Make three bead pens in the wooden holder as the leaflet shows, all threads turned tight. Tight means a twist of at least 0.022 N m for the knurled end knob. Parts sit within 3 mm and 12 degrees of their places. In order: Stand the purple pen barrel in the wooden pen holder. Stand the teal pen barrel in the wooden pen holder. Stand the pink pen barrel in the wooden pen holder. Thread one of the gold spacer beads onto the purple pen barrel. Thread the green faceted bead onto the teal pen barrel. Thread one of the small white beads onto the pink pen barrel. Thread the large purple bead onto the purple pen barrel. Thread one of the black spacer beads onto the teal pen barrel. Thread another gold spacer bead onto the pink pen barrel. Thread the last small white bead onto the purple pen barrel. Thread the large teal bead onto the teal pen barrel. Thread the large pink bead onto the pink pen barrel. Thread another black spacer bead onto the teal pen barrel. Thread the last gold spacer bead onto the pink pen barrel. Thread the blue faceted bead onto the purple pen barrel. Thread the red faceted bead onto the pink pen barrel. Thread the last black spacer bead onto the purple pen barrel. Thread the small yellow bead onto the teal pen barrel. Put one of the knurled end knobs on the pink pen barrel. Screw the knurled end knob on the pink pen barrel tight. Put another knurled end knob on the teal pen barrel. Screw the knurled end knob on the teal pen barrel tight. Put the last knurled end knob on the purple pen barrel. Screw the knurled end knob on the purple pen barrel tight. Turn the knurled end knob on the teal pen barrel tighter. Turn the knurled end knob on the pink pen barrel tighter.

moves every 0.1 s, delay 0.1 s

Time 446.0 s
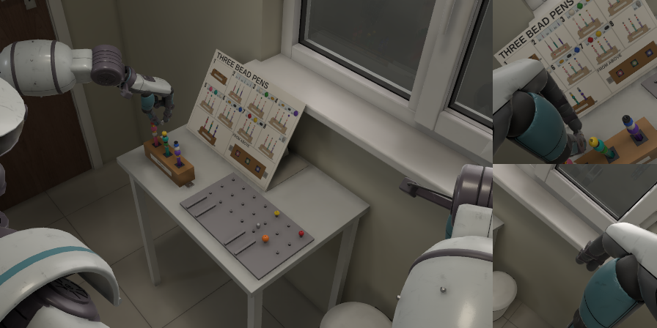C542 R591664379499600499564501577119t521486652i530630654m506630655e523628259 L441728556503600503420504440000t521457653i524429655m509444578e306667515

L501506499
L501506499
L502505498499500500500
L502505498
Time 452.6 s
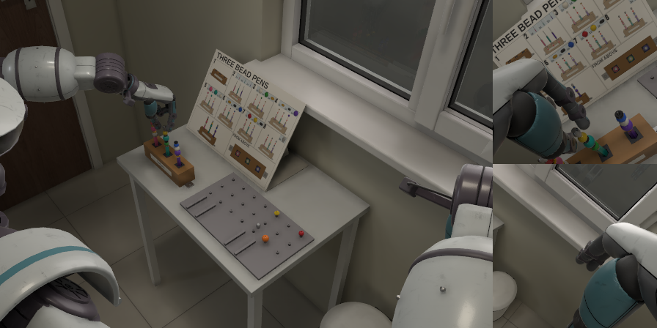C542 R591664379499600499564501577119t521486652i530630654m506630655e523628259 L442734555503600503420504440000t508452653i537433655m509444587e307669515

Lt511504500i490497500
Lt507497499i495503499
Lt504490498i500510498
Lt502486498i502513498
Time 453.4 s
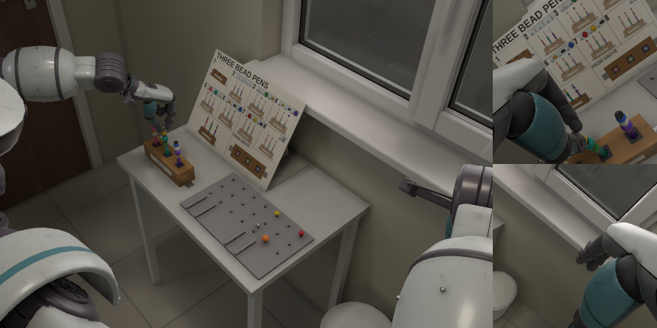C542 R591664379499600499564501577119t521486652i530630654m506630655e523628259 L442733555503600503420504440000t521456653i525430655m509444587e307669515

Lt499488497i504511496
Lt500487498
Lt500489498i503508498
Lt499491499
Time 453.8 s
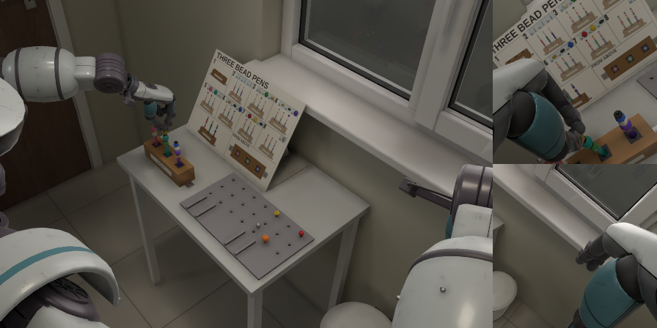C542 R591664379499600499564501577119t521486652i530630654m506630655e523628259 L442734555503600503420504440000t518450652i529439652m509444587e307669515

hold
Lt493503500i504494502
Lt491505500i506493502
L501501501t492505500i506493502
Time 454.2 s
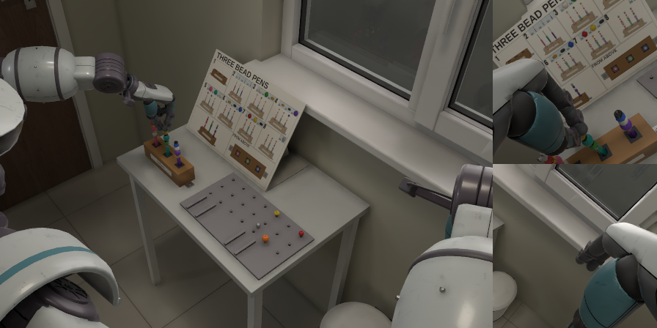C542 R591664379499600499564501577119t521486652i530630654m506630655e523628259 L442734555503600503420504440000t515448653i532439653m509444587e307669515

Lt498506500i501493501
Lt505508500i494492500
Lt511508500i489492500
Lt512506500i488494500
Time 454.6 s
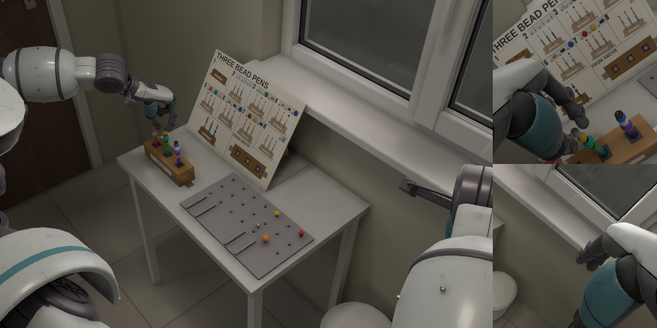C542 R591664379499600499564501577119t521486652i530630654m506630655e523628259 L442734555503600503420504440000t510455653i535430655m509444587e307670515

Lt509500500i493501500
Lt505493499i498508499
Lt502487498i501514498
Lt499488497i502513497
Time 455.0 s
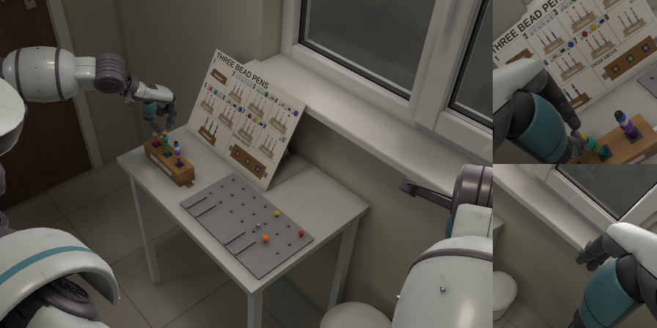C542 R591664379499600499564501577119t521486652i530630654m506630655e523628259 L442734555503600503420504440004t522460653i524426655m509444587e307670515

hold
Lt498489497i502511496
Lt498489497i503511496
Lt498488497i504511496
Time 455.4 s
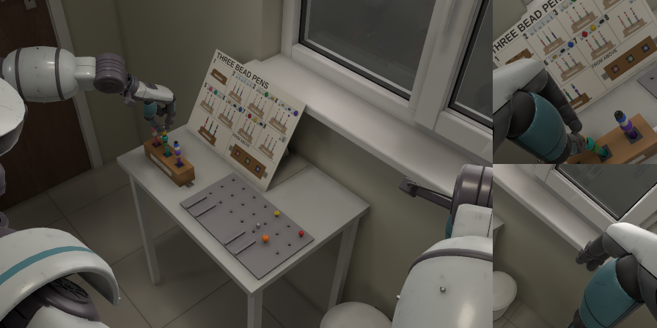C542 R591664379499600499564501577119t521486652i530630654m506630655e523628259 L442734555503600503420504440000t521456653i524431655m509444587e307670515

Lt499487498i504511497
Lt500487498i504510497
Lt500490499i502506499
Lt500492499i502504500
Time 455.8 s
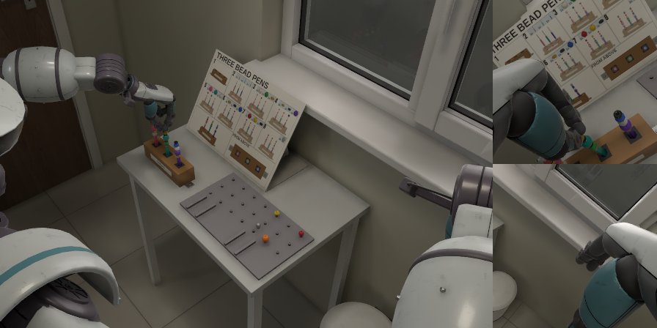C542 R591664379499600499564501577119t521486652i530630654m506630655e523628259 L442734555503600503420504440000t518449652i529440653m509444587e307670515

Lt493502501i503495503
Lt491504500i505493502
Lt491504500i506493501
Lt496505500i503494500
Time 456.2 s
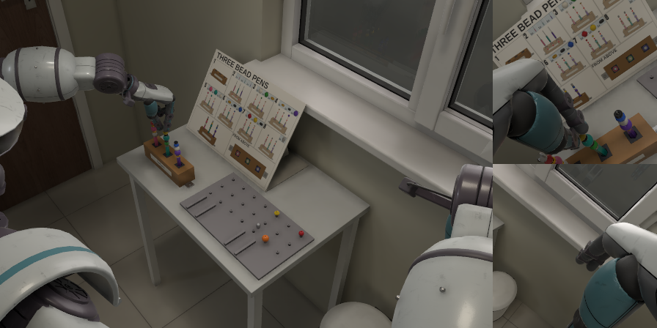C542 R591664379499600499564501577119t521486652i530630654m506630655e523628259 L442734555503600503420504440000t512450654i533436655m509444587e307669515

Lt503507500i498490500
Lt510508500i492489500
Lt513507500i488492500
Lt510503499i491497500
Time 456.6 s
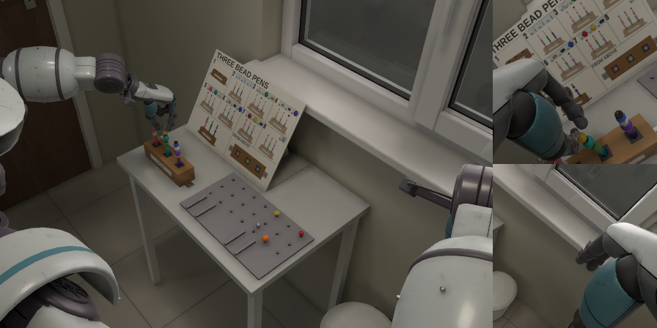C542 R591664379499600499564501577119t521486652i530630654m506630655e523628259 L442734555503600503420504440000t510455654i534431655m509444587e307670515

Lt506496499i496505499
Lt503489498i500511498
Lt502487497i502514497
Lt499489497
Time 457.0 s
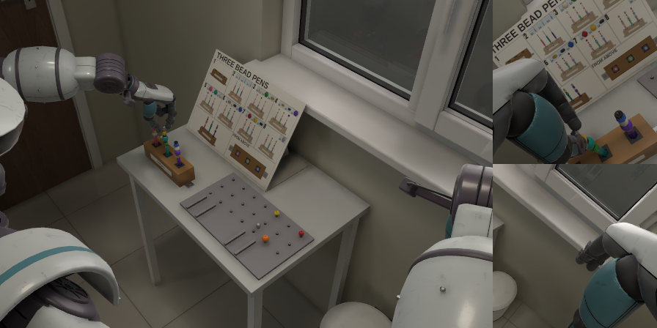C542 R591664379499600499564501577119t521486652i530630654m506630655e523628259 L442734555503600503420504440000t522457653i524429655m509444587e307670515

hold
Lt498489497i503511496
Lt498488497i504511496
Lt498487498i504512497
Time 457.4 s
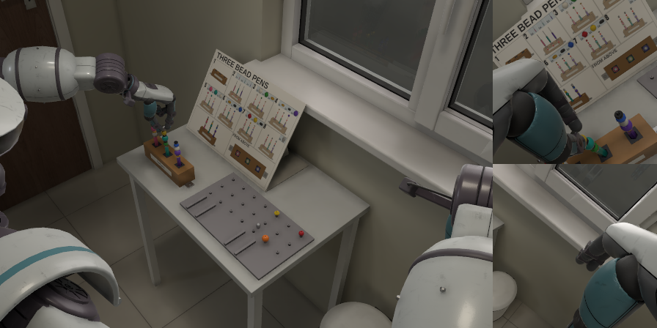C542 R591664379499600499564501577119t521486652i530630654m506630655e523628259 L442734555503600503420504440000t520456653i525430655m509444587e307670515

Lt499487498i503511497
Li502506499
Lt499491498i502504499
hold
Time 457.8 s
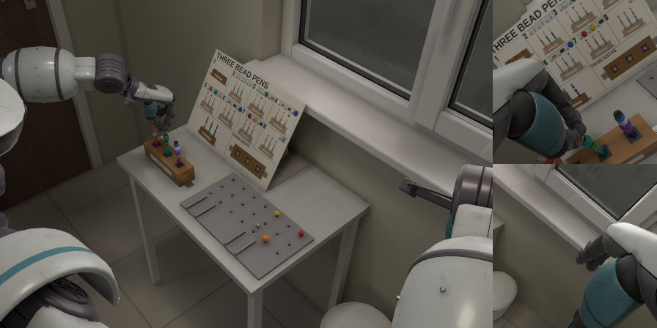C542 R591664379499600499564501577119t521486652i530630654m506630655e523628259 L442734555503600503420504440000t518449653i529440653m509444587e307670515

Lt492503500i505494502
Lt490505500i506492502
Lt492506501i506492502
Lt499507501i500492501
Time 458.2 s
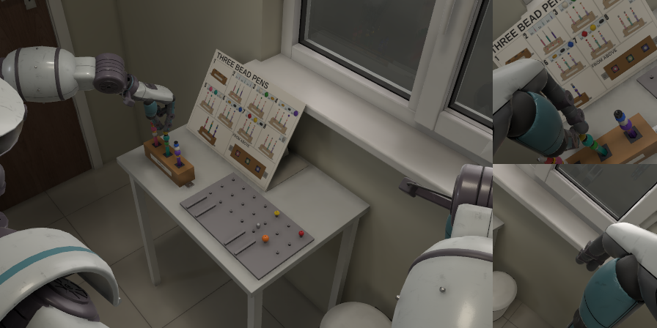C542 R591664379499600499564501577119t521486652i530630654m506630655e523628259 L442734555503600503420504440000t511450653i534436655m509444587e307669515

Lt507508500i493492500
Lt512508500i488493500
Lt512505500i490496500
Lt508499499i494502499
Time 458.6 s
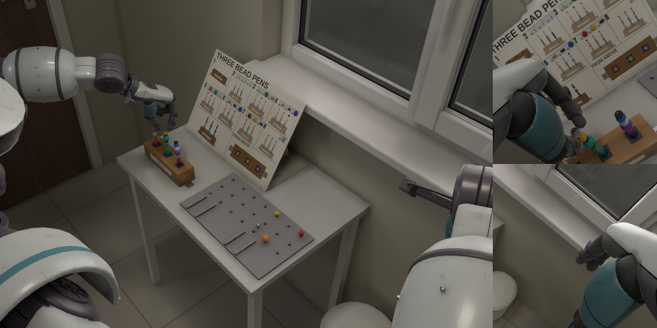C542 R591664379499600499564501577119t521486652i530630654m506630655e523628259 L442734555503600503420504440003t515458653i530426655m509444587e307670515

Lt504491498i499509498
Lt502487497i501513497
Lt499488498i502512498
Lt498489498
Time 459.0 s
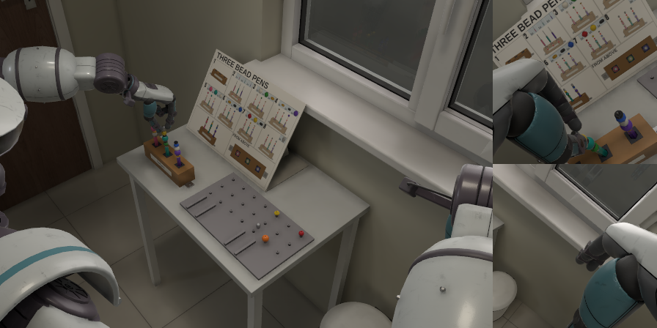C542 R591664379499600499564501577119t521486652i530630654m506630655e523628259 L442734555503600503420504440000t523456653i524430655m509444587e307670515

Lt498489497
Lt498489497i503511496
Lt499488497i504511496
Lt499488498
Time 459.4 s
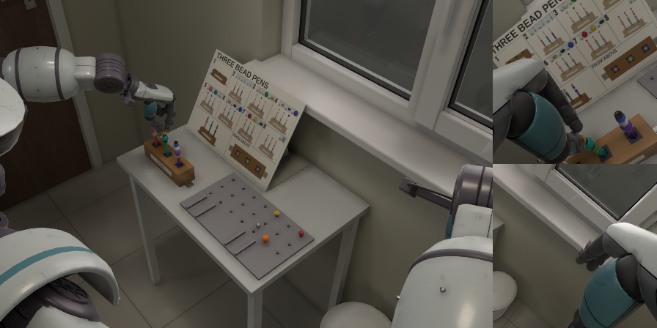C542 R591664379499600499564501577119t521486652i530630654m506630655e523628259 L442734555503600503420504440000t519455653i525431655m509444587e307669515

Lt500489498i503507498
Lt499491499i502504500
Li502505500
Lt493502500i504496502
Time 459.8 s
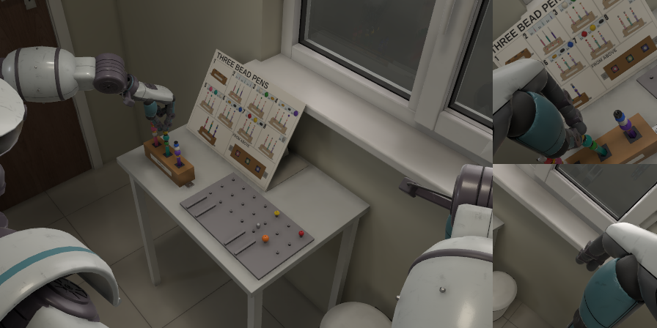C542 R591664379499600499564501577119t521486652i530630654m506630655e523628259 L442734555503600503420504440000t518449653i530439653m509444587e307670515

Lt491504500i505494501
L500501501t491505500i506493501
Lt497505500i502493501
Lt504507500i496492500
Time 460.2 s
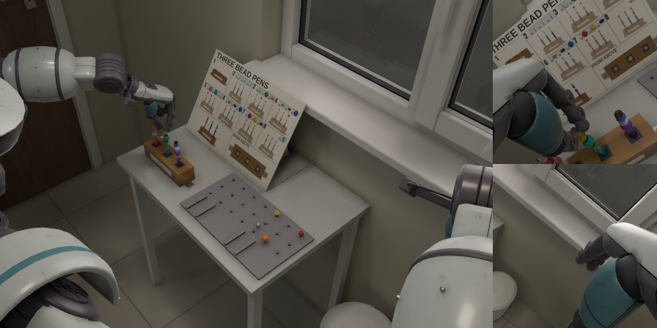C542 R591664379499600499564501577119t521486652i530630654m506630655e523628259 L442734555503600503420504440000t509451653i536435655m509444587e307670515

Lt511508500i490492500
Lt513507500i488494500
Lt509502500i492499500
Lt505494499i497506499
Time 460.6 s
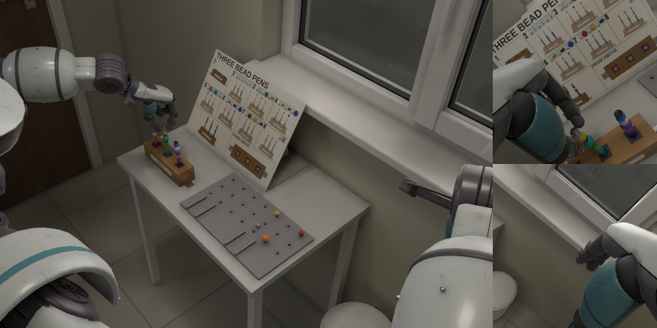C542 R591664379499600499564501577119t521486652i530630654m506630655e523628259 L442734555503600503420504440004t518459653i528425655m509444587e307670515

Lt502488498i501512498
Lt502487497i502513497
Lt498489497i501512497
Li502511496
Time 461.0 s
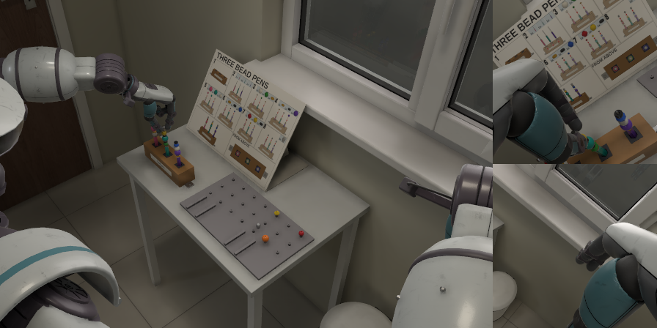C542 R591664379499600499564501577119t521486652i530630654m506630655e523628259 L442734555503600503420504440000t523456653i525430655m509444587e307670515

Lt498489497
Lt498488497i504511496
Lt499487497i504511497
Lt499487498
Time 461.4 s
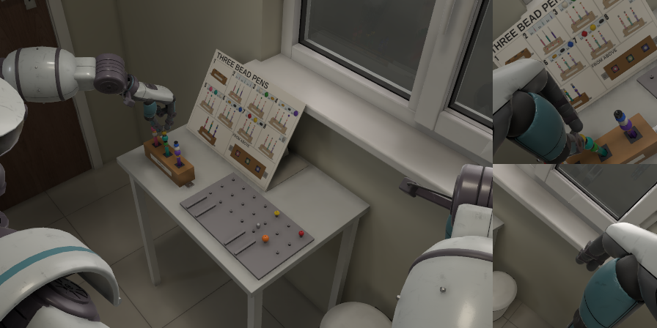C542 R591664379499600499564501577119t521486652i530630654m506630655e523628259 L442734555503600503420504440000t518455653i526432655m509444587e307670515

Li503508498
Lt500491499i502505499
Lt500492499
Lt492504500i504494502
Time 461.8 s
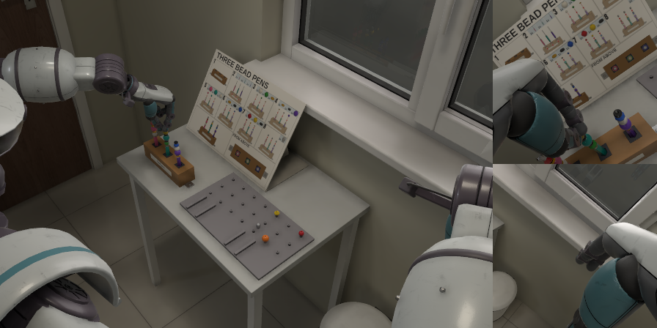C542 R591664379499600499564501577119t521486652i530630654m506630655e523628259 L442734555503600503420504440000t517448653i531440653m509444587e307670515

Lt490505500i506492502
Lt492506500i504491502
Lt500507500i499492501
Lt508509500i492492500
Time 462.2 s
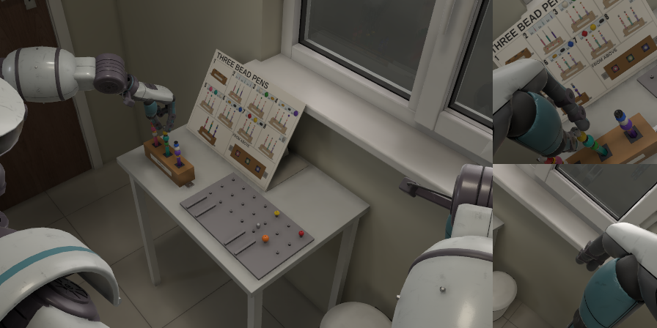C542 R591664379499600499564501577119t521486652i530630654m506630655e523628259 L442734555503600503420504440000t508452653i537433655m509444587e307670515

L500500500t513508500i489493500
Lt511504500i490497500
Lt507497499i495503499
Lt503490498i499510498
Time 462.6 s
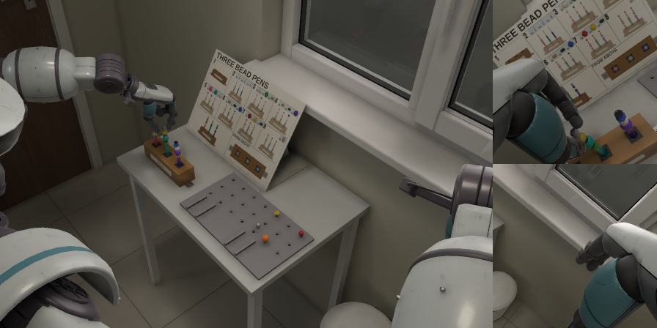C542 R591664379499600499564501577119t521486652i530630654m506630655e523628259 L442734555503600503420504440005t520460653i526425655m509444587e307670515

Lt502487497i502513497
Lt499489498i502512498
hold
Lt498489498i502511497
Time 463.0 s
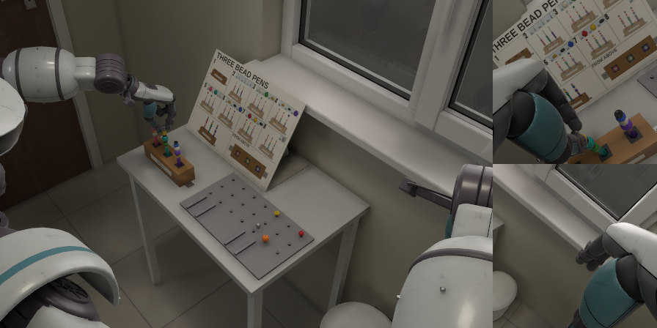C542 R591664379499600499564501577119t521486652i530630654m506630655e523628259 L442734555503600503420504440000t522456653i525430655m509444587e307670515

Lt498488497i503511496
Lt498488497i504512496
Lt499487497i504511496
Lt500488498i503509498
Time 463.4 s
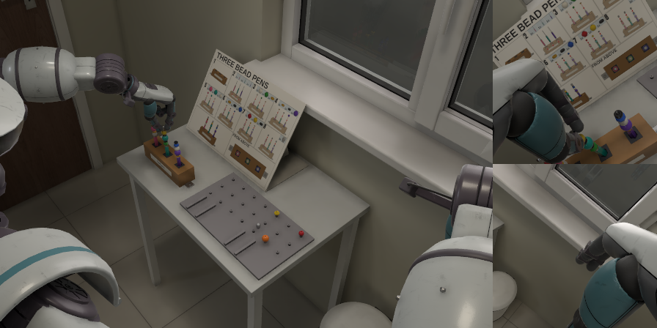C542 R591664379499600499564501577119t521486652i530630654m506630655e523628259 L442734555503600503420504440000t518454653i527432655m509444587e307670515

Li502505499
Lt499492499
Lt493503500i504494502
Lt491505500i506492502
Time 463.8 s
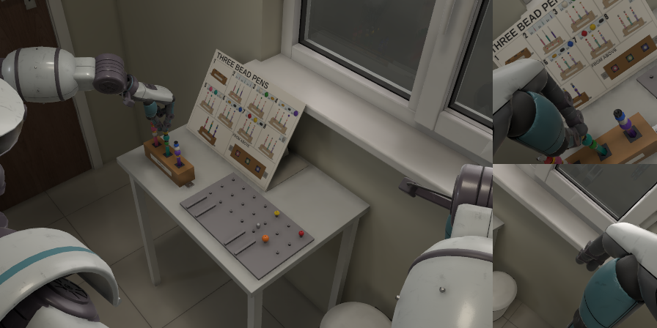C542 R591664379499600499564501577119t521486652i530630654m506630655e523628259 L442734555503600503420504440000t517447653i531441653m509444587e307670515

Lt492505500i506492502
Lt498506500i501493501
Lt505508500i494492500
Lt511509500i489492500
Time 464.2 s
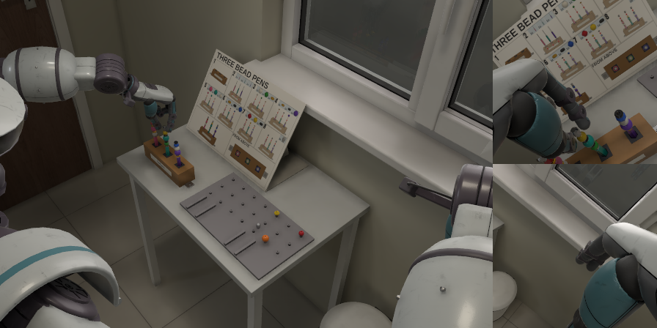C542 R591664379499600499564501577119t521486652i530630654m506630655e523628259 L442734555503600503420504440000t508453653i537432655m509444587e307670515

Lt513507500i489494500
Lt509500500i493501500
Lt505492499i498508499
Lt502487498i501513498
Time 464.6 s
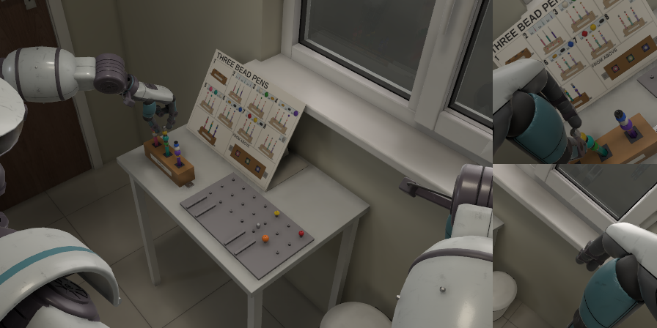C542 R591664379499600499564501577119t521486652i530630654m506630655e523628259 L442734555503600503420504440006t522461653i525425655m509444587e307670515

Lt499488497i502513497
hold
Lt498489497i502511496
Lt498489497i503511496
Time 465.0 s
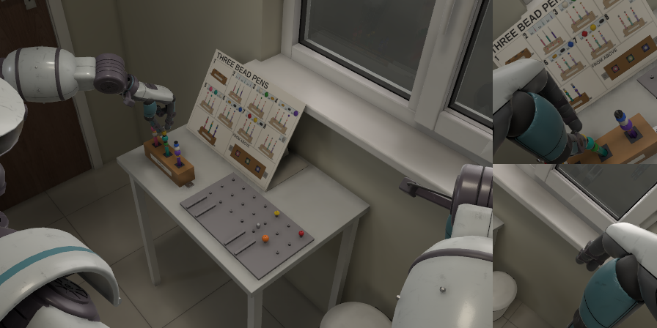C542 R591664379499600499564501577119t521486652i530630654m506630655e523628259 L442734555503600503420504440000t522456653i525430655m509444587e307670515

Lt498488497i504511496
Lt499487498i504511497
Lt500488498i503509498
L500500501t499491499i502506499
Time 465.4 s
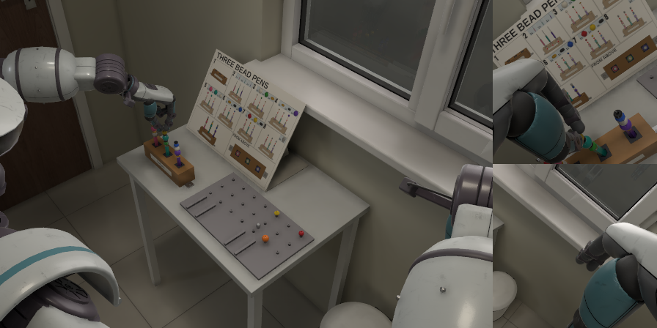C542 R591664379499600499564501577119t521486652i530630654m506630655e523628259 L442734555503600503420504440000t518450652i529438653m509444587e307670515

Lt499492499
Lt493502501i503495502
Lt491504500i505493502
Lt491505500i506492502
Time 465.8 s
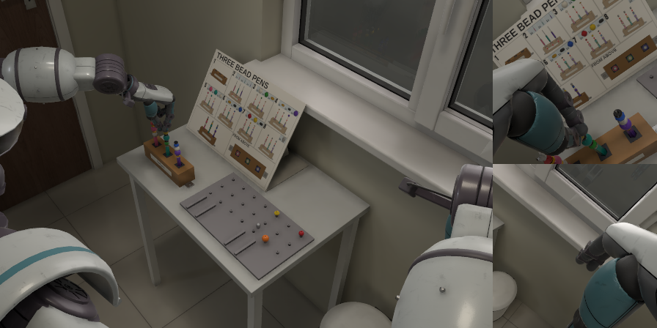C542 R591664379499600499564501577119t521486652i530630654m506630655e523628259 L442734555503600503420504440000t517448653i531441653m509444587e307670515

Lt496505500i503494501
Lt503507500i497493500
Lt510508500i491492500
Lt513507500i488493500
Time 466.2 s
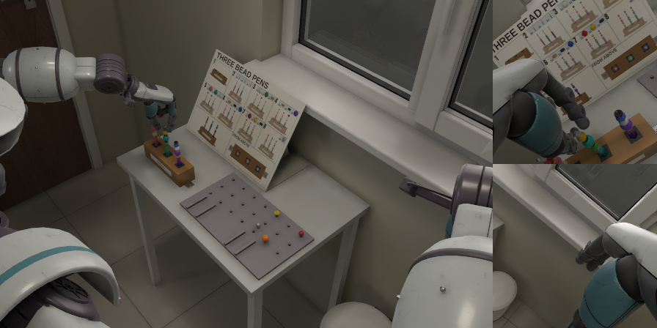C542 R591664379499600499564501577119t521486652i530630654m506630655e523628259 L442734555503600503420504440000t509454653i536431655m509444587e307670515

Lt510503500i491497500
Lt506496499i496505499
Lt503489498i500512498
Lt502486497i502514497
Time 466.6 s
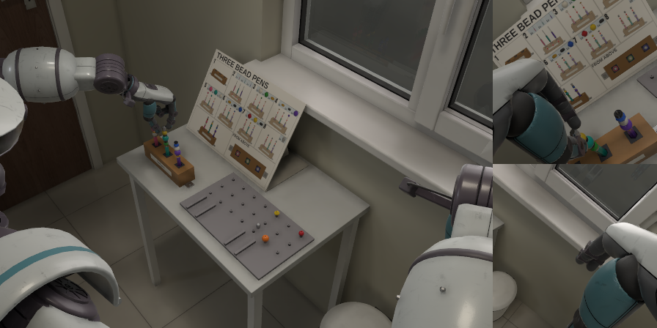C542 R591664379499600499564501577119t521486652i530630654m506630655e523628259 L442734555503600503420504440004t522459653i524426655m509444587e307670515

Lt499489497i502512497
Lt498489497
Li503511497
Lt498488497i504511496
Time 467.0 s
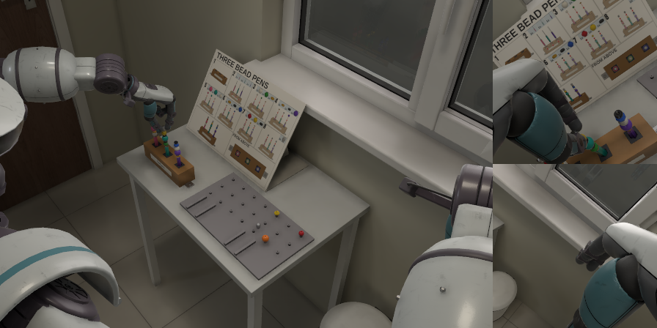C542 R591664379499600499564501577119t521486652i530630654m506630655e523628259 L442734555503600503420504440000t521456653i525430655m509444587e307670515

Lt498487497
Lt499487498i503511497
Li502507499
Lt499492499i502504500
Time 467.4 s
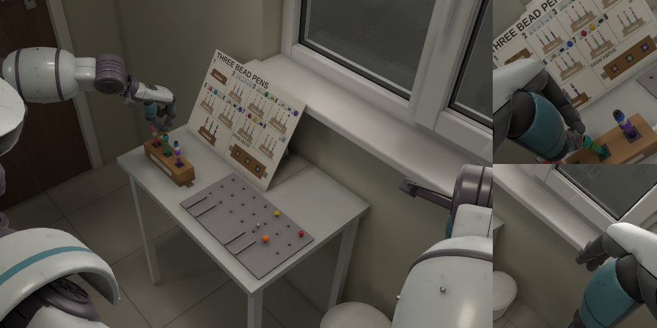C542 R591664379499600499564501577119t521486652i530630654m506630655e523628259 L442734555503600503420504440000t518449652i529439652m509444587e307670515

Li501504499
Lt492503500i504494502
Lt490505500i506492502
Lt492505500i506492502
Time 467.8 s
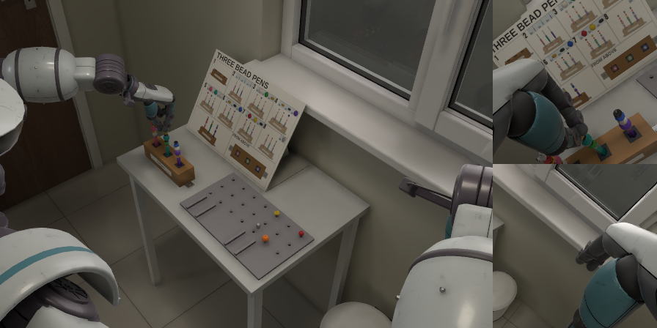C542 R591664379499600499564501577119t521486652i530630654m506630655e523628259 L442734555503600503420504440000t516448653i532440654m509444587e307670515

Lt499507500i501492501
Lt507508500i494492500
L500500500t512508500i488492500
Lt512505500i489496500
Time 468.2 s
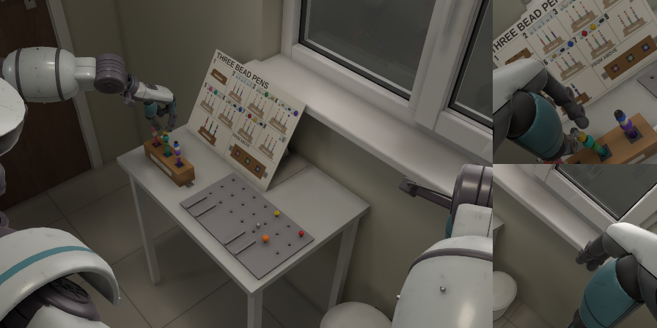C542 R591664379499600499564501577119t521486652i530630654m506630655e523628259 L442734555503600503420504440000t511456653i534429655m509444587e307670515

Lt508499500i494502500
Lt504492498i499509498
Lt502487497i502513497
Lt499488497i502512497
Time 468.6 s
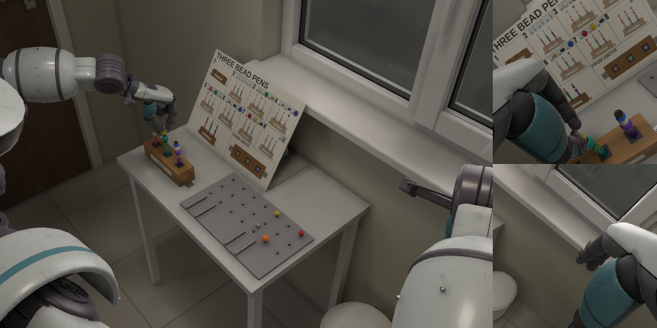C542 R591664379499600499564501577119t521486652i530630654m506630655e523628259 L442734555503600503420504440001t522458653i524428655m509444587e307670515

Lt498489498
Li502511497
Lt498489497i503511496
Lt499488497i504512496
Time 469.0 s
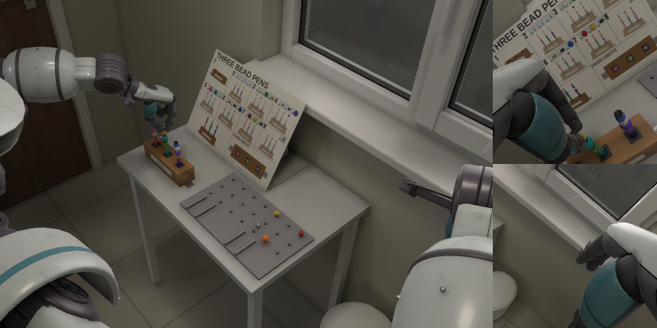C542 R591664379499600499564501577119t521486652i530630654m506630655e523628259 L442734555503600503420504440000t520455653i525430655m509444587e307670515

Lt499488498
Lt500488498i503509498
Lt499491499
Lt499492499
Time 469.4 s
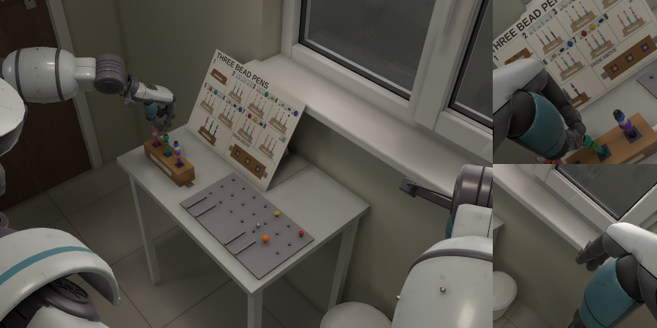C542 R591664379499600499564501577119t521486652i530630654m506630655e523628259 L442734555503600503420504440000t518449652i530440652m509444587e307670515

Lt493502500i503495502
Lt491504500i505493502
Lt491505500i506492502
Lt497505500i503493501
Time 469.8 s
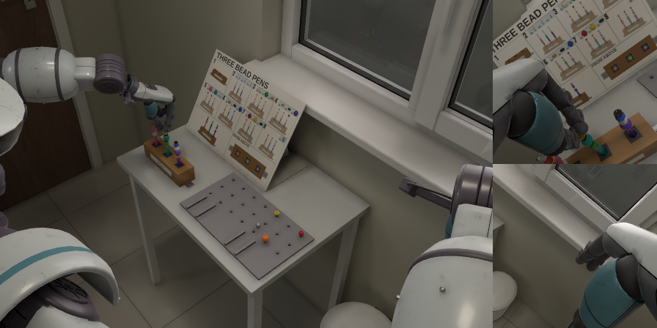C542 R591664379499600499564501577119t521486652i530630654m506630655e523628259 L442734555503600503420504440000t512450653i533437654m509444587e307670515

Lt504507500i496492500
Lt511508500i490492500
Lt513507500i488494500
L500501500t509502500i492499500
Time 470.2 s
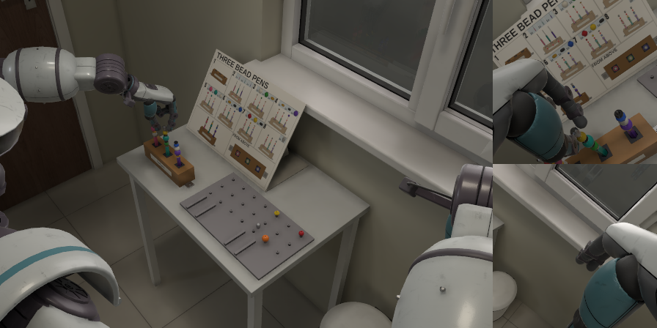C542 R591664379499600499564501577119t521486652i530630654m506630655e523628259 L442734555503600503420504440000t511456653i534429655m509444587e307670515

Lt505494499i497507499
Lt503488498i501513498
Lt502487497i502513497
Lt499489497i502512497
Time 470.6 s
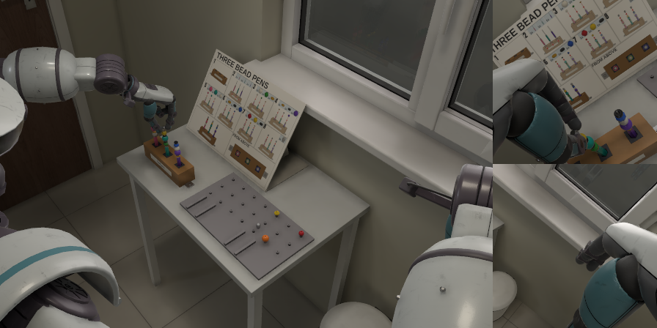C542 R591664379499600499564501577119t521486652i530630654m506630655e523628259 L442735555503600503420504440000t522457653i524429655m509444587e307670515

Lt498489497
Li503511496
L500500500t498488497i504511496
Lt498487497i504512496
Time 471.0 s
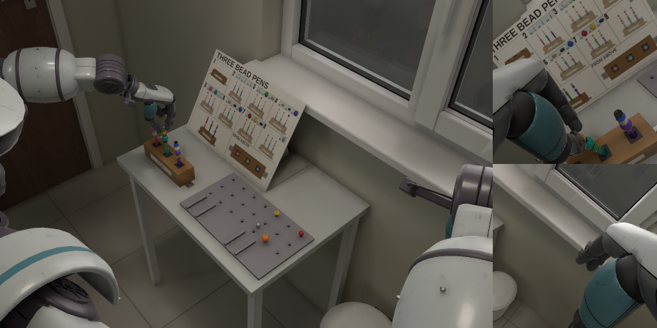C542 R591664379499600499564501577119t521486652i530630654m506630655e523628259 L442735555503600503420504440000t520456653i525431655m509444587e307670515

Lt499487498i503511497
Lt500489498i502508498
Lt500491499i502504500
Li501504500
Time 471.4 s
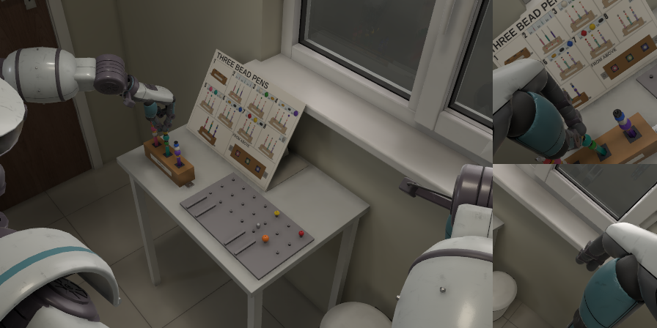C542 R591664379499600499564501577119t521486652i530630654m506630655e523628259 L442735555503600503420504440000t517449652i530440653m509444587e307670515

Lt492503500i505493502
Lt490505500i506492502
Lt492506500i505491501
Lt500508500i500489501
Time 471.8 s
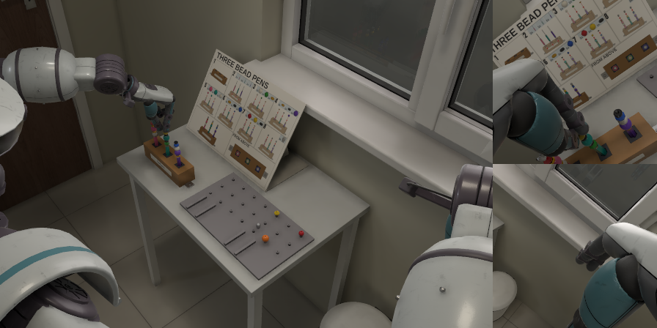C542 R591664379499600499564501577119t521486652i530630654m506630655e523628259 L442735555503600503420504440000t511450653i534439654m509444587e307670515

Lt508509500i493489500
Lt513508500i489491500
Lt511504500i490496500
Lt507497499i495503499
